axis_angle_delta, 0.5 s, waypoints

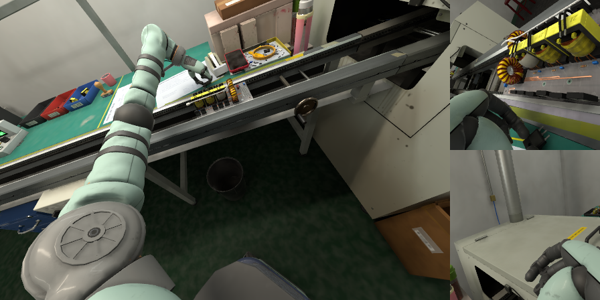R 681 -111 1124, 34 76 -55, 93 -36 8, 17, tips 14 19 90, 14 60 91, 5 37 63. L 654 502 795, 20 4 -98, -26 97 -2, 6, tips 15 -25 91, 15 -49 92, 5 -37 54. Camera 290 55 1101, 35 51 -79, 55 -79 -27

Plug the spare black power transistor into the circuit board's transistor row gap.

right position: 0.0 0.0 0.0; gripper: 1.7; thumb: 0.0 0.0 0.0; index: 0.0 0.0 0.0; middle: 0.0 0.0 0.0
left position: 0.0 0.0 0.0; rotation: -0.26 -0.91 -0.34 0.1; gripper: 1.2; thumb: -0.1 0.3 0.0; index: -0.1 -0.7 0.0; middle: 0.0 0.1 0.5
